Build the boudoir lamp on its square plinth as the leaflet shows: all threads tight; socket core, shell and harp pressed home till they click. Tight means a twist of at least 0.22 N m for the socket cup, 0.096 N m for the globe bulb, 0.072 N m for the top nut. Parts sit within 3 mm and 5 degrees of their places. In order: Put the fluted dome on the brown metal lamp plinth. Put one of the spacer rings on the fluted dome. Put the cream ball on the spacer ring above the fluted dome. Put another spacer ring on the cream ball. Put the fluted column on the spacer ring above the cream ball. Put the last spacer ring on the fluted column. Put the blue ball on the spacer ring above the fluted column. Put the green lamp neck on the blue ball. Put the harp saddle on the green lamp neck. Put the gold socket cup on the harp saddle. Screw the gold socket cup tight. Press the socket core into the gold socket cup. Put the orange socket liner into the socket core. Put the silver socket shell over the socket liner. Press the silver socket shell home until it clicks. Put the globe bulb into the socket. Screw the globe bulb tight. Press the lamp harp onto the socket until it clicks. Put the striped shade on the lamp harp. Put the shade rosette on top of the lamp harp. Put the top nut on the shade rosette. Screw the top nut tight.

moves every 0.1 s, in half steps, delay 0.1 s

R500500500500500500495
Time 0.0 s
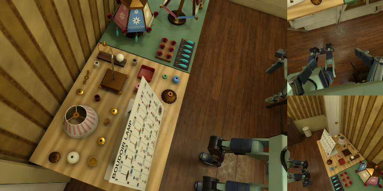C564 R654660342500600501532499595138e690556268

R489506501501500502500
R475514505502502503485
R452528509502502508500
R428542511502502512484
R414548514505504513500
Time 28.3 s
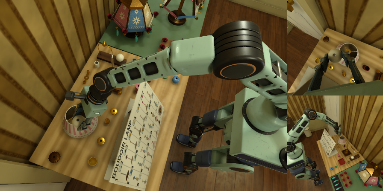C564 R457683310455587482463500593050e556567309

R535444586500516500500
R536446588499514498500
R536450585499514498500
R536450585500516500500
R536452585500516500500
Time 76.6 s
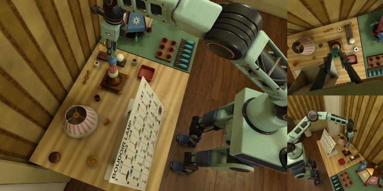C564 R485665379491600503531500595029e555571322

R501524502
R500514500
hold
hold
hold
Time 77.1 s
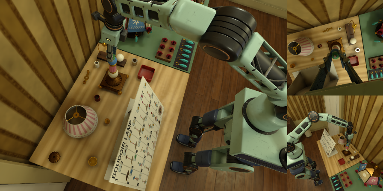C564 R485669379490599503531500595029e555572322

R500500500500500500511
hold
hold
hold
R500496500
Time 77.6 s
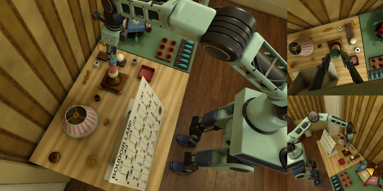C564 R485669379490599503531500595040e555572322

R500480500
R492466502501502502496
R459468509503506510500
R424486515507510517494
R410524507509512520500
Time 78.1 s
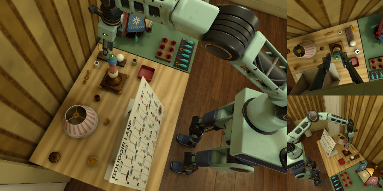C564 R476663381484599506535500594033e554573323

R411556493508512523500
R422574480509512520500
R432584474509514520497
R440592472509512520500e474552462
R447598470511512519500e474558462
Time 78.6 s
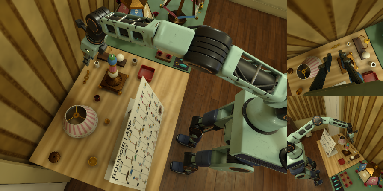C564 R456683376468593516546500589031e547587318

R454600475511512519500e476560470
R461602480511510519495e478566473
R474600494511508519500
R482600501510506517500
R492576509508504514500
